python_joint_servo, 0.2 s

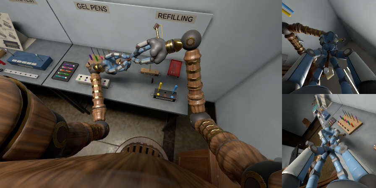R joints 10 30 -32 118 71 -93 152, 563 149 321, -4 88 -47, -2 -47 -88, 6, tips 0 -13 179, 12 0 179, 0 13 179, -14 -1 179. L joints 20 9 5 97 125 -102 -155, 560 204 292, 1 -87 49, 100 2 1, 21, tips 0 21 179, 21 -1 179, -1 -20 178, -19 0 178. Torso joints 365. Camera 100 16 772, 47 10 -88, 22 -98 0
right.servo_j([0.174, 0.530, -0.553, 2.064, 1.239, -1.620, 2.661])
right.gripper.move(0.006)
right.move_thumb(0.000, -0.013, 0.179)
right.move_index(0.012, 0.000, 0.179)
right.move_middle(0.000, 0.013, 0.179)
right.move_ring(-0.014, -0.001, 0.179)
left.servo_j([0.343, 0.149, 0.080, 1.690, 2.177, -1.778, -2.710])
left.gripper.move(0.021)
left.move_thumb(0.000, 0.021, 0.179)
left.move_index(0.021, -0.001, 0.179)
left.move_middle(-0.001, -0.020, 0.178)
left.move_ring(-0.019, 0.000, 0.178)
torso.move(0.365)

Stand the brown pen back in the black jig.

right.servo_j([0.196, 0.538, -0.534, 2.080, 1.270, -1.651, 2.670])
right.gripper.move(0.000)
right.move_thumb(0.000, -0.008, 0.177)
right.move_index(0.008, -0.001, 0.177)
right.move_middle(-0.003, 0.008, 0.177)
right.move_ring(-0.008, -0.001, 0.176)
left.gripper.move(0.022)
left.move_index(0.020, 0.000, 0.179)
left.move_middle(0.000, -0.021, 0.178)
left.move_ring(-0.020, 0.000, 0.179)
